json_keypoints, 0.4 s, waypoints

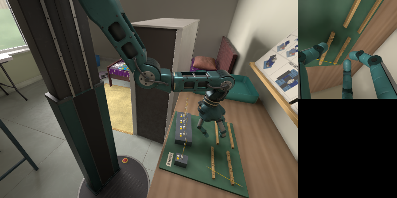R 500 246 124, 51 9 -86, 83 22 51, 37, tips 0 -54 153, 12 7 153, -11 6 153. Base. Camera 485 -271 572, -47 68 -55, 82 58 2
{"arm": {"points": [439.5, 235.3, 227.3, 476.7, 239.6, 109.9, 523.7, 251.9, 138.8], "thumb": [0.0, -54.1, 152.6], "index": [11.7, 6.7, 152.8], "middle": [-10.6, 6.1, 152.8]}, "base": [0.0, 0.0, 0.000]}

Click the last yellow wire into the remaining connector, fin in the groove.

{"arm": {"points": [469.9, 188.7, 211.0, 518.9, 208.1, 99.6, 545.9, 245.5, 132.3], "thumb": [0.0, -53.5, 152.8], "index": [11.2, 6.6, 152.4], "middle": [-10.6, 5.7, 152.7]}, "base": [0.1, 0.0, 0.000]}
